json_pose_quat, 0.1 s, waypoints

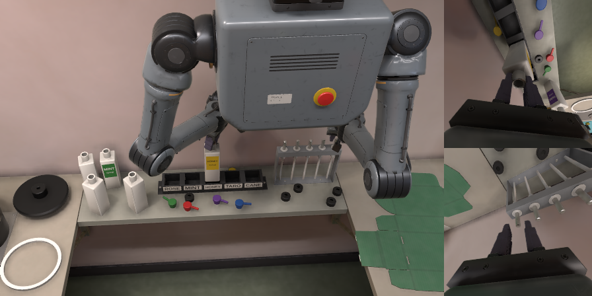R 323 -296 247, 44 -13 -89, 27 96 0, 30. L 345 157 230, 11 18 -98, -83 55 1, 27. Base. Camera -805 222 1336, 71 -7 -70, -8 -100 1
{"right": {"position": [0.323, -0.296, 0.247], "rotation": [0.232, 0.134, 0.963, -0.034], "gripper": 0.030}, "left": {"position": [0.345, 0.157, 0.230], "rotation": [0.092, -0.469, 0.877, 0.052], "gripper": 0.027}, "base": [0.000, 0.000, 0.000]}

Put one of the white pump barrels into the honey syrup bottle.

{"right": {"position": [0.338, -0.302, 0.222], "rotation": [0.229, 0.135, 0.963, -0.034]}, "left": {"position": [0.347, 0.157, 0.228], "rotation": [0.088, -0.473, 0.875, 0.050], "gripper": 0.000}}
